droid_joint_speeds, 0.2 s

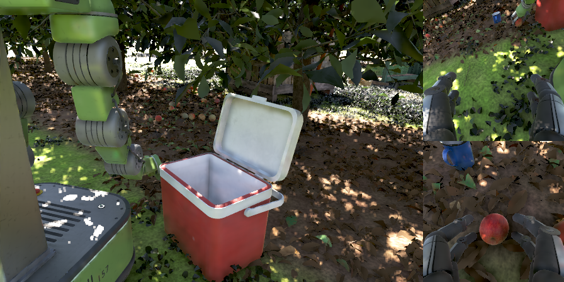R joints -10 10 16 42 -26 -45 161, 631 -199 54, 60 -29 -75, -43 -90 1, 69, tips 18 -43 147, 18 42 146, -18 41 147, -18 -40 146. L joints 87 -47 47 88 107 -142 17, 271 319 215, 72 -39 -58, -63 -72 -30, 126, tips 18 74 147, 18 -74 147, -18 -74 147, -18 74 147. Torso joints 102. Camera -481 -642 741, 91 25 -34, 27 -96 2

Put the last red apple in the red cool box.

[0.04, 0.51, -0.47, -0.45, -0.44, 0.39, 0.28, 0.51, 0.001, 0.000, 0.000, 0.000, -0.020, 0.000, 0.000, -0.016, 0.000, 0.000, 0.014, 0.000, 0.00, 0.00, 0.00, 0.00, 0.00, 0.00, 0.00, 0.00, 0.000, 0.000, 0.000, 0.000, 0.000, 0.000, 0.000, 0.000, 0.000, 0.000, 0.000, 0.000, 0.000]
